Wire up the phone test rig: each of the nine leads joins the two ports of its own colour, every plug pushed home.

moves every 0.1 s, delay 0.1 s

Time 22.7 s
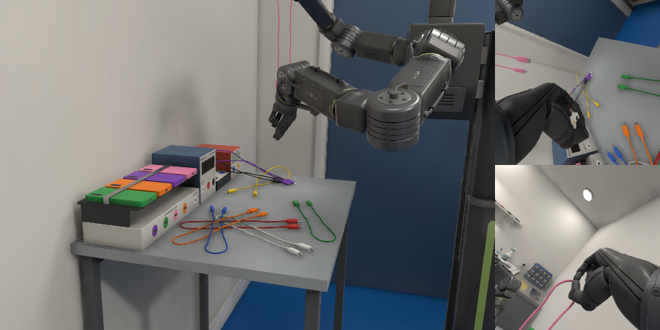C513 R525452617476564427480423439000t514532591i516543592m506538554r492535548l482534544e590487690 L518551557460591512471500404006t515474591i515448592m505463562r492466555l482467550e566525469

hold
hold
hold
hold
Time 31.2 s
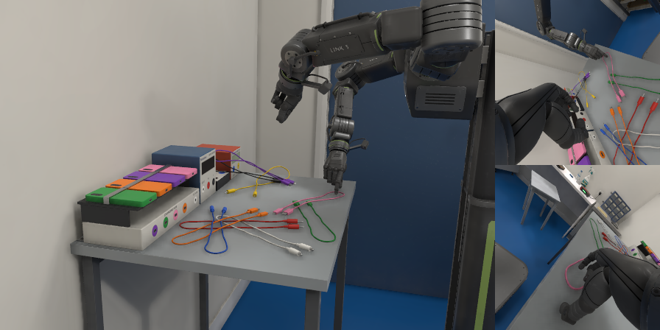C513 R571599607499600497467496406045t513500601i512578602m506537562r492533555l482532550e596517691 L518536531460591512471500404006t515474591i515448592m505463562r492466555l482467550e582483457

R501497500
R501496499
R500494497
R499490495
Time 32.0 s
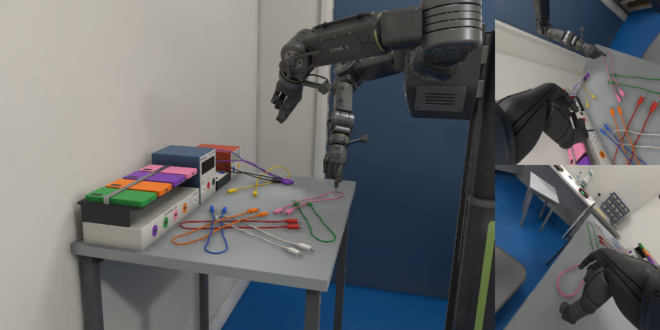C513 R570589604498600497467496406045t513500601i512578602m506537562r492533555l482532550e594513691 L518536531460591512471500404006t515474591i515448592m505463562r492466555l482467550e582483457

R497457497500502500500
R489462494500505499500
R480471488501510499500
R466484481501516499500
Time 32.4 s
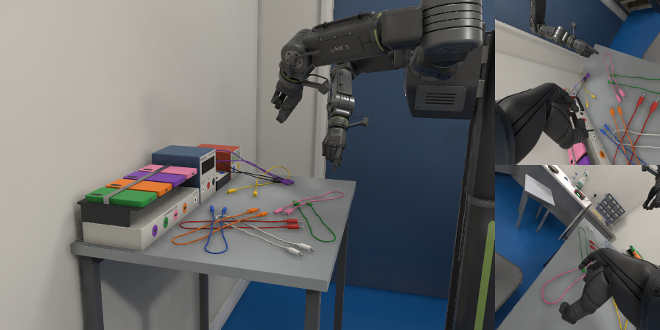C513 R566578602499600497463497407045t513500601i512578602m506537562r492533555l482532550e591505691 L518536531460591512471500404006t515474591i515448592m505463562r492466555l482467550e582483457

R454496475501522499500
R444505470501527500500
R440510467501529500500e467530459
R444511468501528500500e470528458
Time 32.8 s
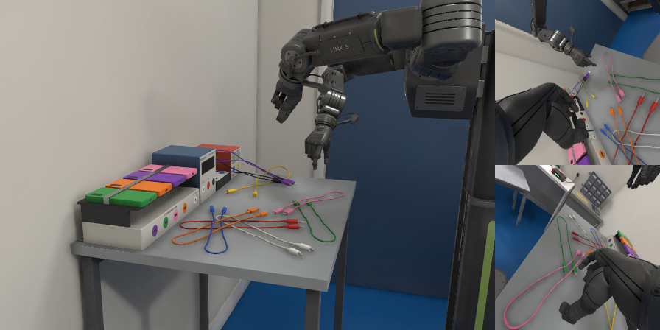C513 R546579592501600500436500424045t513500601i512578602m506537562r492533555l482532550e582512681 L518536531460591512471500404006t515474591i515448592m505463562r492466555l482467550e582483457

R452511472500524500500e475523460
R465508480500518501500
R477505487500513501500
R488503494
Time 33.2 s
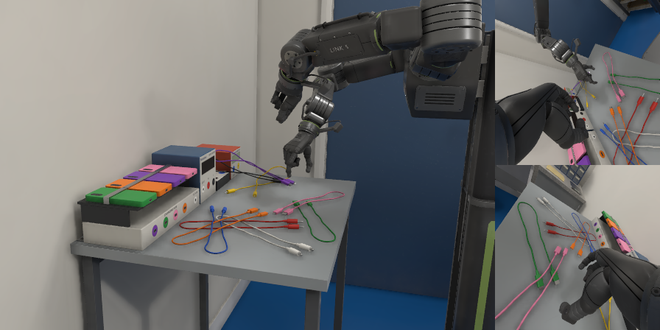C513 R535582585501600500422501437045t513500601i512578602m506537562r492533555l482532550e575518670 L518536531460591512471500404006t515474591i515448592m505463562r492466555l482467550e582483457

hold
R499501500500501501500
R501500500
hold
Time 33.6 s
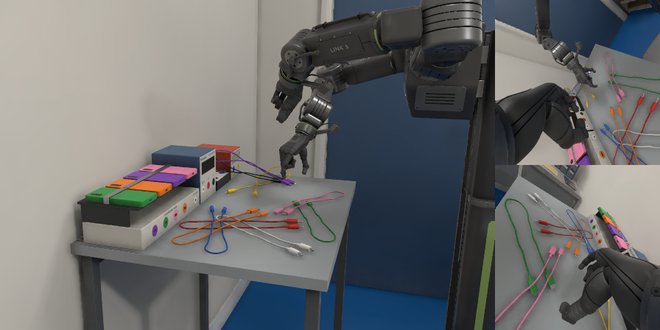C513 R534582584500600500420500440045t513500601i512578602m506537562r492533555l482532550e574519669 L518536531460591512471500404006t515474591i515448592m505463562r492466555l482467550e582483457

hold
R497497505500503500500t500505495i500495494
R490494511500506500500t500511490i500489490
R479489523500513500500t501512491i501489491
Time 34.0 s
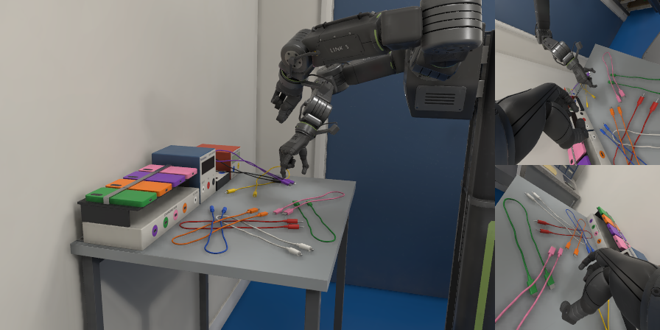C513 R532581586500600500419500442036t513505597i512572597m506537562r492533555l482532550e574519669 L518536531460591512471500404006t515474591i515448592m505463562r492466555l482467550e582483457

R469484533500519500500t500510494i501490495
R460480542500525500500t501509498i501491499e502487509
R455477547500528501500t501511499i501489500
R452475550500530501500t500502499i500498499m500500499
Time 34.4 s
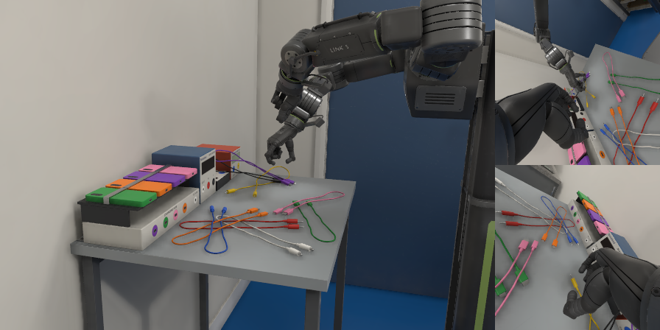C513 R520576598501600500407501464017t514518591i514560592m506537562r492533555l482532550e576515673 L518536531460591512471500404006t515474591i515448592m505463562r492466555l482467550e582483457

R450474551501531501500t500497500i501498500m499500500
R450474552501532500500t501500500i500497500e495486498
R450475552501532500500t500501500e492487493
R450474552500532501500t500504500e490486490
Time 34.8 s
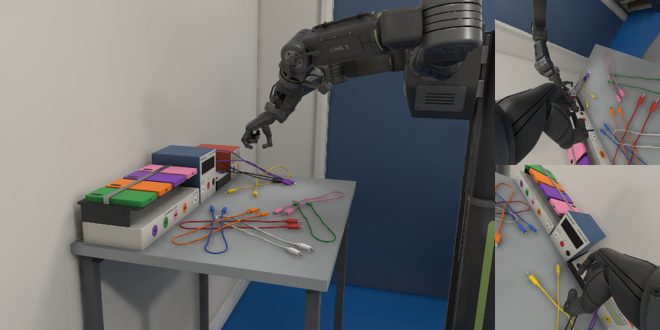C513 R503567615501600500400501500015t514519591i514556592m505537562r492533555l482532550e575511673 L518536531460591512471500404006t515474591i515448592m505463562r492466555l482467550e582483457

R451475551500531501500t500505500m501500500e488487486
R451474551501531501500t500501500i500498499e485487480
R452475550501530501500t500503499i501495498m500500498r500501498l500501499e484488475
R457477545501527501500t500502500i500500499m500500501r500501500l500500501
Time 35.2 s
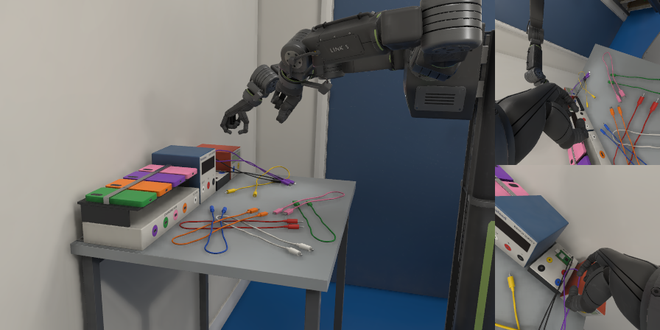C513 R484558634501600500408501539009t514522590i515553591m505536561r492534555l482533549e570506668 L518536531460591512471500404006t515474591i515448592m505463562r492466555l482467550e582483457

R464481538501523501500t500502499i500499499m499500500l501500500
R474486528501517501500t500501500i499502501m500500501r500500501l500500501
R483490519501512501500i500501501
R492494510
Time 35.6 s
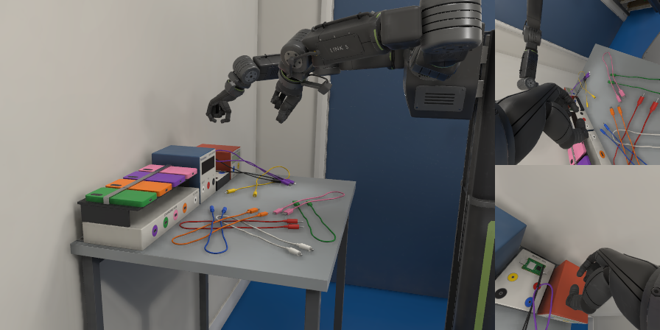C513 R475554643500600500417500556008t514524590i515554592m505536562r492534555l482533550e566504659 L518536531460591512471500404006t515474591i515448592m505463562r492466555l482467550e582483457

Ri500501500
hold
hold
hold
R501503500502499501500t500499500i499501500
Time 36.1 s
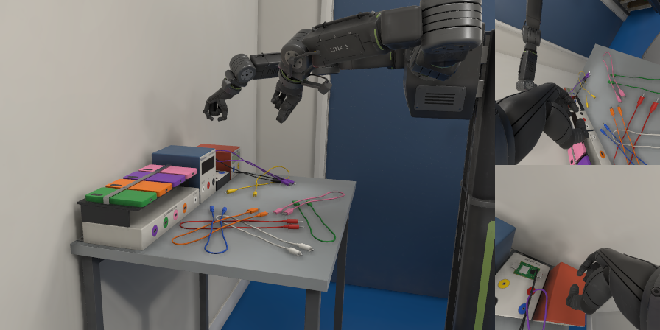C513 R474553644500600501418500557009t514524590i515555592m505536562r492534555l482533550e565504658 L518536531460591512471500404006t515474591i515448592m505463562r492466555l482467550e582483457

R501508499505497502500
R500516497511495504500i500501500
R499524495517492505500
R498532493522490507500
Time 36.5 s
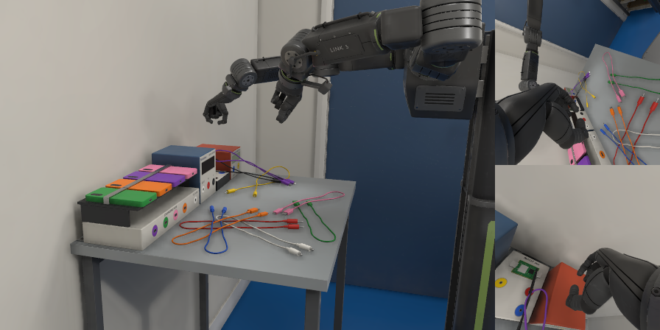C513 R473559643495599514415489551010t514523590i514556592m505536562r492534555l482533550e565506657 L518536531460591512471500404006t515474591i515448592m505463562r492466555l482467550e582483457

R498536492524489508500
R498534492523489508500
R499529494520491507500e498516482
R499521495515493506500
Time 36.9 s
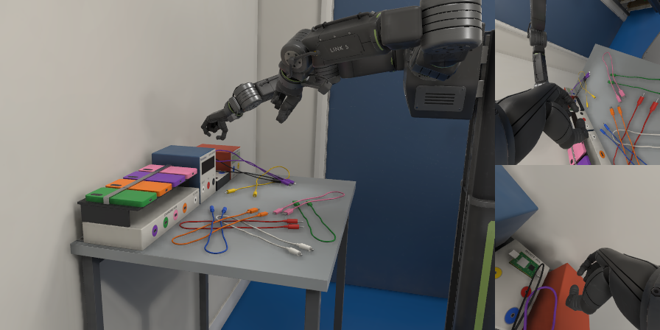C513 R472569642486592536411472537010t514523590i515556592m505536562r492534555l482533550e564513651 L518536531460591512471500404006t515474591i515448592m505463562r492466555l482467550e582483457

R500514497510495504500
R501507499
hold
hold
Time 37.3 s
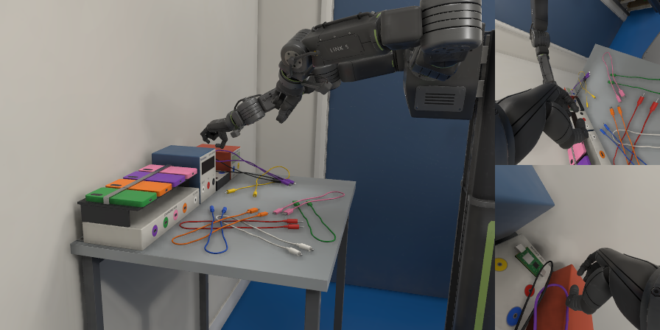C513 R472573641481588543411466530010t514523590i515556592m505536562r492534555l482533550e564515649 L518536531460591512471500404006t515474591i515448592m505463562r492466555l482467550e582483457

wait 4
R502499501
hold
hold
R502507501
R502514501
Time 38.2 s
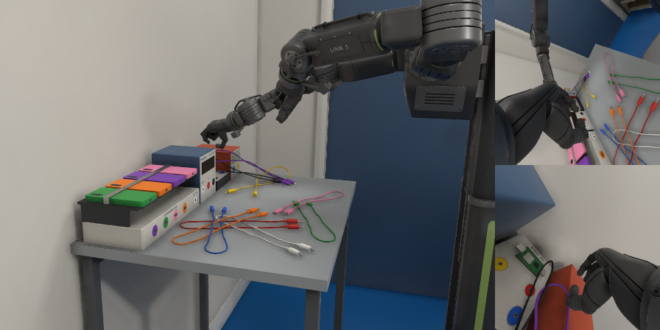C513 R472574641481588543411466531010t514523590i515556592m505536562r492534555l482533550e564515649 L518536531460591512471500404006t515474591i515448592m505463562r492466555l482467550e582483457

R502519501
R502519501
R502515501
R502511501
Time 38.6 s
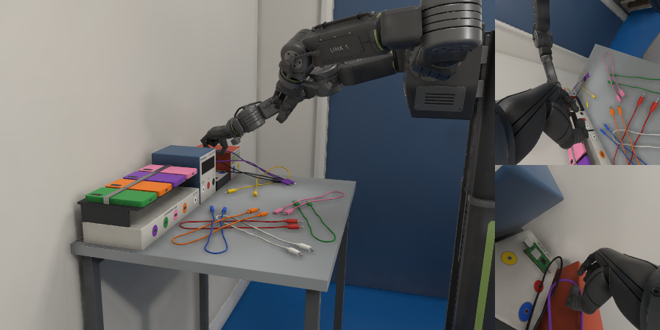C513 R472580641481588543411466530010t514523590i515556592m505536562r492534555l482533550e565519646 L518536531460591512471500404006t515474591i515448592m505463562r492466555l482467550e582483457

R502505501
R502502500
hold
Rt500502500i500497500
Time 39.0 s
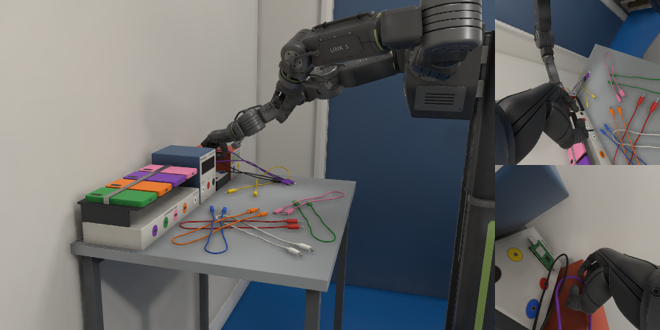C513 R472582641481588543411466530010t514523590i515556592m505536562r492534555l482533550e565520645 L518536531460591512471500404006t515474591i515448592m505463562r492466555l482467550e582483457

Rt500505500i500495500
hold
Ri501495500
Ri501495500
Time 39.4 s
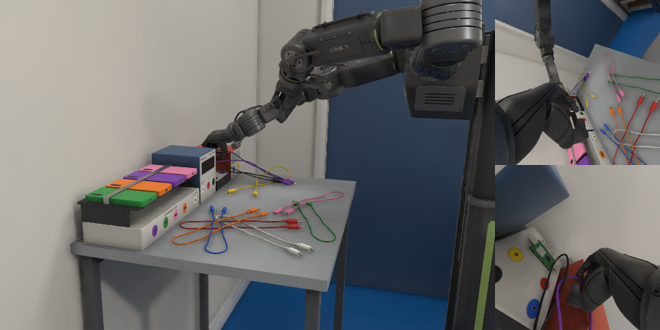C513 R472582641481588543411466530003t514528590i515551592m505536562r492534555l482533550e565520645 L518536531460591512471500404006t515474591i515448592m505463562r492466555l482467550e582483457

Ri501495500
Rt500501500i500495500
Rt500503500i500495500
Rt500504500i500495499
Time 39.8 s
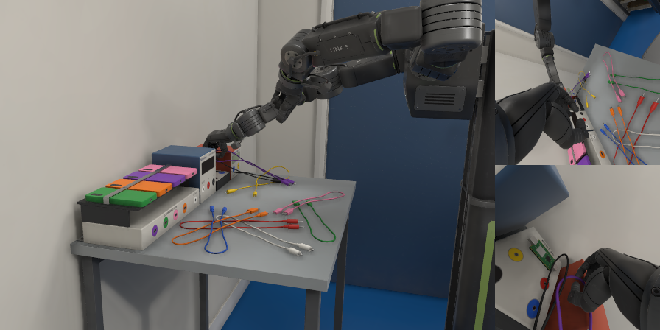C513 R472582641481588543411466530000t514530590i516545592m505536562r492534555l482533550e565520645 L518536531460591512471500404006t515474591i515448592m505463562r492466555l482467550e582483457

Ri501495499
Rt501504500i501495499
Rt501504500i501496499
Rt500504500
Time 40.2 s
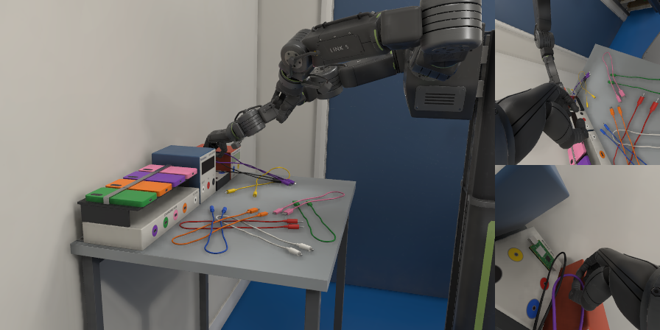C513 R472582641481588543411466530000t514533591i517541592m505536562r492534555l482533550e565520645 L518536531460591512471500404006t515474591i515448592m505463562r492466555l482467550e582483457

Rt500505499
Rt500505499
Rt501506499
hold
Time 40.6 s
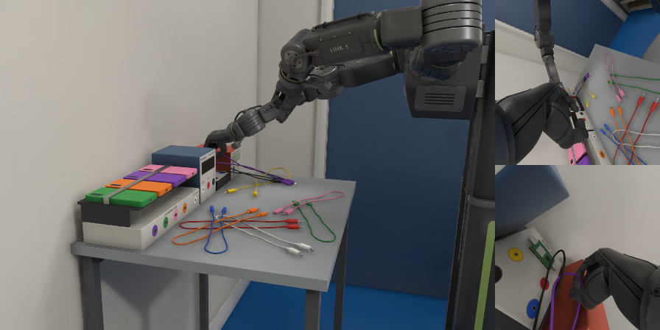C513 R472582641481588543411466530000t514535592i517542592m505536562r492534555l482533550e565520645 L518536531460591512471500404006t515474591i515448592m505463562r492466555l482467550e582483457

Rt501506499
Rt501503497i500497497
R501498501t501506496i500494496m500500498r500500498l501500498
R502496501i501493495m500500497
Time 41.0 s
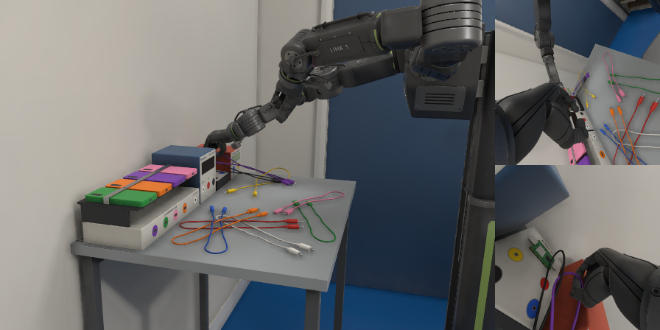C513 R472581641481588543411466530000t514535591i516543592m505536561r492534554l482533549e565520645 L518536531460591512471500404006t515474591i515448592m505463562r492466555l482467550e582483457

R503492500r500500497
R507484499m500500497l500500498
R511476498r500500498l500500498
R512473498m500500497r500500498e499481518
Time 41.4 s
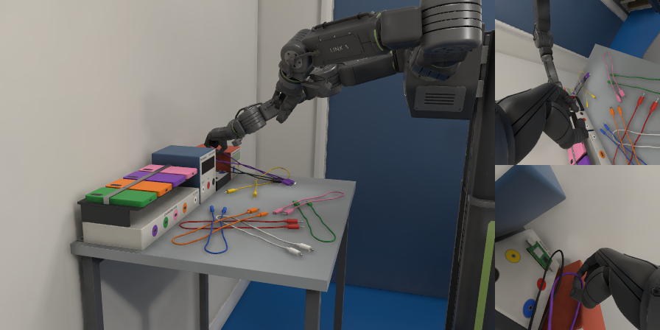C513 R474576640481588543411466530000t514535591i516542592m505537558r492534552l482533547e565517649 L518536531460591512471500404006t515474591i515448592m505463562r492466555l482467550e582483457

R511476498r500500498l500500498
R508482498m500500497r500500498
R506488499r500500498l500501498
Rm500501498r499501498
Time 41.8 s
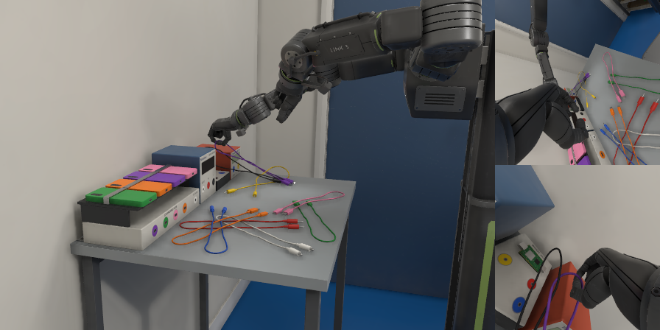C513 R476571640481588543411466530000t514535591i516542592m505537555r492534549l482533545e565513654 L518536531460591512471500404006t515474591i515448592m505463562r492466555l482467550e582483457

hold
Rl500501499
Rr500501499
hold
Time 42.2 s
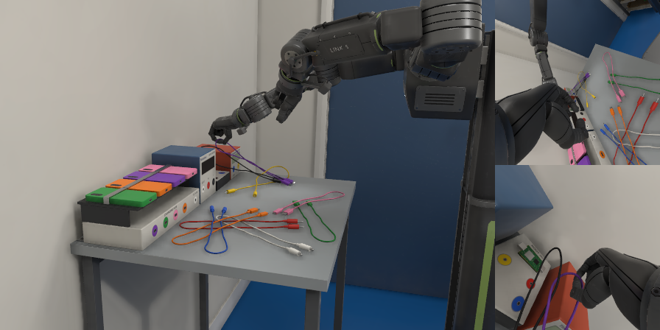C513 R476570640481588543411466530000t514535591i516542592m505538554r491535548l482535544e565512654 L518536531460591512471500404006t515474591i515448592m505463562r492466555l482467550e582483457

hold
R505495500499498500500
R510489500498495500500
R519479499496489501500
R527470497494483501500
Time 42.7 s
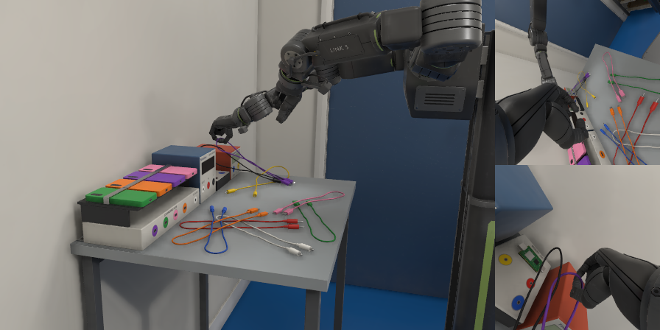C513 R478567639479589540410466526000t514535591i516542592m505538554r492536548l482535544e567510659 L518536531460591512471500404006t515474591i515448592m505463562r492466555l482467550e582483457

R536461496492478501500
R541456495491475500500e533470556
R544453494491474500500e538467554
R544452494491473500500
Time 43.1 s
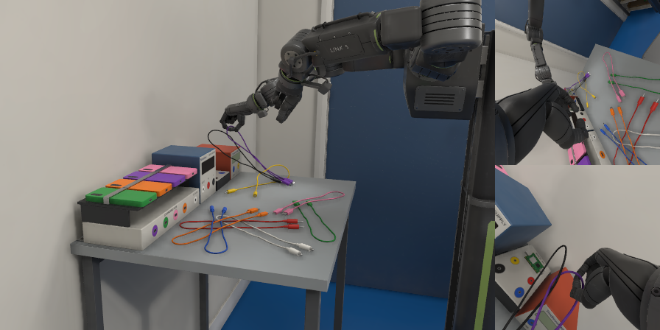C513 R488556637470591527406467508000t513535591i516542592m505538554r492536548l482535544e577500678 L518536531460591512471500404006t515474591i515448592m505463562r492466555l482467550e582483457

R546454493491472500500
R548456492491471499500
R552459490491471499500e548476535
R554461489492470499500e549474530
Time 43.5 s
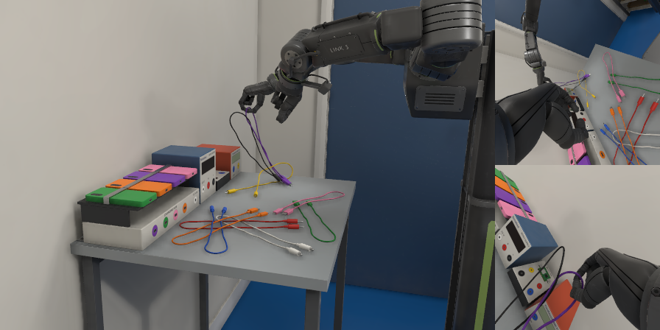C513 R503541634464593508408466481000t513535591i516542592m505538554r492536548l482535544e592492692 L518536531460591512471500404006t515474591i515448592m505463562r492466555l482467550e582483457

R556462488492470498500e549472525
R557463488492470498500e548470519
R554461488492472498500e545470514
R548458489493474500500e540475510
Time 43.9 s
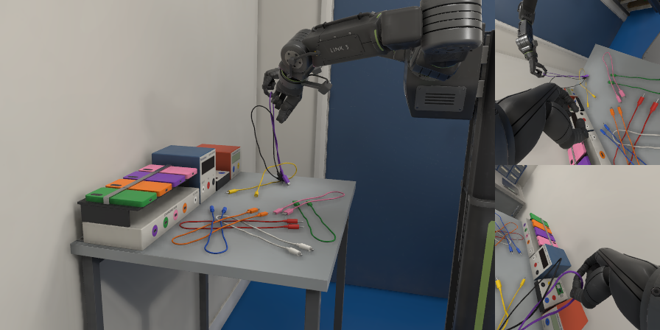C513 R522529629467594488418465454000t513535591i516542592m505538554r492536548l482535544e609483699 L518536531460591512471500404006t515474591i515448592m505463562r492466555l482467550e582483457

R538452491493480501500e533480506
R529447493494485502500
R520441495494491503500
R513436497494495504500
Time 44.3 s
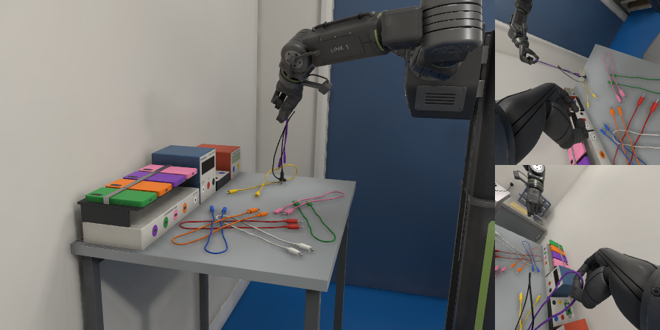C513 R534513626469592475431460440000t513535591i516542592m505538554r492536548l482535544e619477701 L518536531460591512471500404006t515474591i515448592m505463562r492466555l482467550e582483457

R508432498495497504500
R507431499495499504500e507486497
R506432499495499505500e505484496
R506433499495500505500
